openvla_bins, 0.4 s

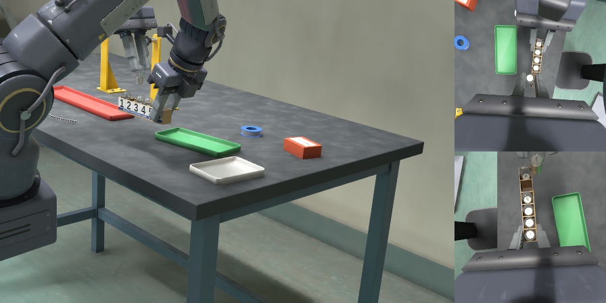R -137 -79 1375, -41 72 55, 67 -17 72, 25. L -187 -185 1420, 22 98 5, -65 18 -74, 19. Camera 433, 7 -95 -30

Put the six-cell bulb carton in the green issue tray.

135 120 136 128 126 127 49 128 128 128 128 128 128 36
